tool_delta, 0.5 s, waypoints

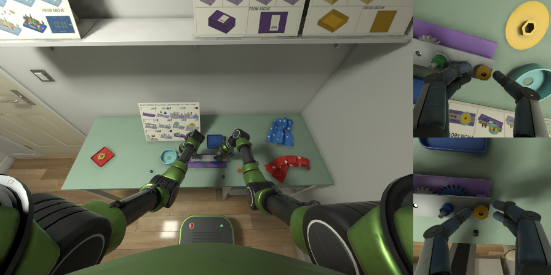R 123 920 436, 1 100 0, 98 -1 18, 38, tips 0 -28 145, 12 27 146, -12 27 147. L -124 920 432, 2 100 1, -98 2 -18, 38, tips 0 28 145, 12 -27 147, -12 -27 146. Base. Head 0 57. Camera 1795, 0 84 54, 100 0 0

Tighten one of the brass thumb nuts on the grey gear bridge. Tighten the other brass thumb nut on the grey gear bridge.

R500498499501500352499t500501500i500499500m500500499 L500502499498499352501t500499500i500500500m500500500 B500500500
